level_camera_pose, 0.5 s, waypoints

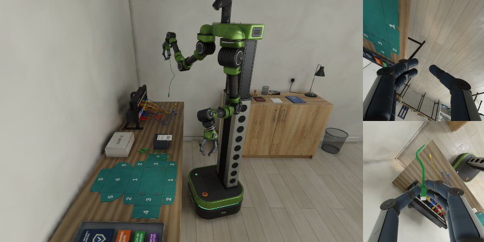R -161 392 2194, -1 100 1, 78 1 -63, 7, tips 0 -13 145, 12 10 146, -12 12 147. L 150 745 995, -24 88 -41, 93 33 16, 22, tips 0 20 146, 12 -19 147, -12 -19 147. Base. Camera 1706, 0 46 89, 100 1 0
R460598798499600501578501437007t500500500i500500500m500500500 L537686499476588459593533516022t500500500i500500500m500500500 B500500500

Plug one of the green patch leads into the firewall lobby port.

R460598798499600501578501437000t500515494i500490496m500486495
